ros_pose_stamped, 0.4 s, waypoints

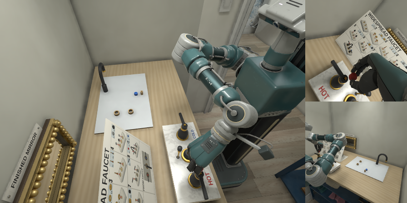R 399 284 182, 1 0 -100, 91 42 1, 16, tips 14 30 124, 24 61 126, 6 60 125, -10 42 59, -22 40 54. Base. Camera 566 456 717, -7 -67 -74, -99 12 -2
pose: {position: {x: 0.3985, y: 0.2837, z: 0.1821}, orientation: {x: 0.537, y: 0.844, z: 0.002, w: 0.007}}
gripper: {position: 0.0159}
thumb: {thumb_x: 0.0143, thumb_y: 0.0295, thumb_z: 0.1245}
index: {index_x: 0.0237, index_y: 0.0612, index_z: 0.1263}
middle: {middle_x: 0.0061, middle_y: 0.0597, middle_z: 0.1255}
ring: {ring_x: -0.0099, ring_y: 0.0420, ring_z: 0.0589}
little: {little_x: -0.0216, little_y: 0.0405, little_z: 0.0536}
base: {forward: 0.0000, left: 0.0000, turn_left: 0.000}

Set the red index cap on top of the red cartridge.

pose: {position: {x: 0.3982, y: 0.2821, z: 0.1815}, orientation: {x: 0.537, y: 0.844, z: 0.003, w: 0.007}}
gripper: {position: 0.0014}
thumb: {thumb_x: 0.0152, thumb_y: 0.0362, thumb_z: 0.1229}
index: {index_x: 0.0228, index_y: 0.0563, index_z: 0.1249}
middle: {middle_x: 0.0058, middle_y: 0.0573, middle_z: 0.1247}
ring: {ring_x: -0.0100, ring_y: 0.0417, ring_z: 0.0591}
little: {little_x: -0.0213, little_y: 0.0405, little_z: 0.0535}
base: {forward: 0.0000, left: 0.0001, turn_left: 0.000}
